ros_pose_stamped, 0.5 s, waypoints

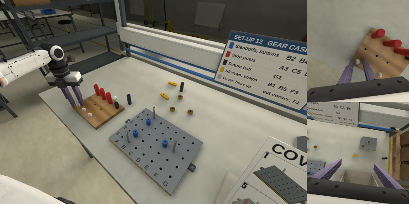R 438 -334 309, 28 -9 -95, -31 -95 0, 128. L 473 576 41, 0 0 -100, 37 -93 -1, 35. Base. Camera 148 31 500, 69 27 -67, 37 -93 0
right_pose: {position: {x: 0.4382, y: -0.3338, z: 0.3094}, orientation: {x: 0.977, y: -0.154, z: 0.148, w: 0.024}}
right_gripper: {position: 0.1280}
left_pose: {position: {x: 0.4726, y: 0.5761, z: 0.0414}, orientation: {x: -0.982, y: -0.189, z: 0.001, w: 0.002}}
left_gripper: {position: 0.0349}
base: {forward: 0.0000, left: 0.0000, turn_left: 0.000}

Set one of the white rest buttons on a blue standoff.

right_pose: {position: {x: 0.4381, y: -0.3338, z: 0.3094}, orientation: {x: 0.977, y: -0.154, z: 0.148, w: 0.024}}
left_pose: {position: {x: 0.4727, y: 0.5760, z: 0.0325}, orientation: {x: -0.981, y: -0.193, z: 0.000, w: -0.002}}
left_gripper: {position: 0.0000}
base: {forward: 0.0001, left: 0.0000, turn_left: 0.000}
